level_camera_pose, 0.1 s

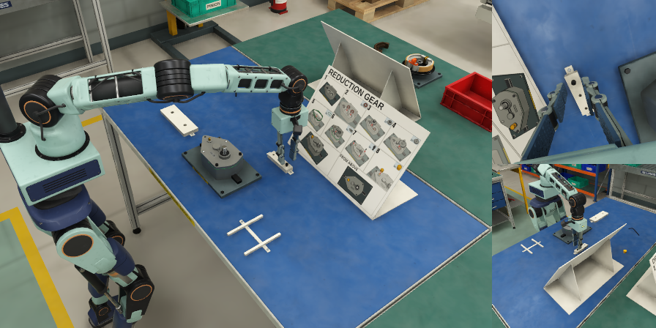R 123 997 1140, 0 100 0, -89 0 -46, 30. Base. Camera 1057, -1 67 74, 100 1 0
R531749535500600500411500454030 B500500500

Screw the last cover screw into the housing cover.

R531751535500600500411501454019
